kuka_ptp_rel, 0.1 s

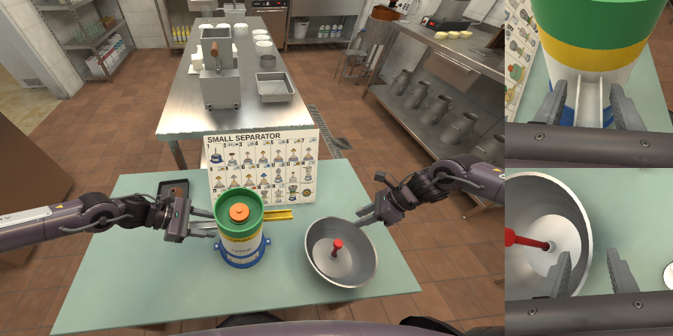R joints 92 84 -117 97 -55 23 51, 405 -381 125, 7 47 -88, 80 -55 -23, 40. L joints 83 65 -119 111 -16 29 48, 402 87 171, -1 -86 -51, -100 1 0, 48. Torso joints 752. Base. Camera 133 -8 720, 66 -6 -75, -9 -100 0

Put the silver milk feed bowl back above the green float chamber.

R: PTP_REL {A1 -0.46, A2 -0.32, A3 -0.12, A4 -0.07, A5 0.67, A6 -0.11, A7 0.24}
L: PTP_REL {A1 0.41, A2 0.62, A3 0.06, A4 0.36, A5 -0.49, A6 0.27, A7 -0.06}
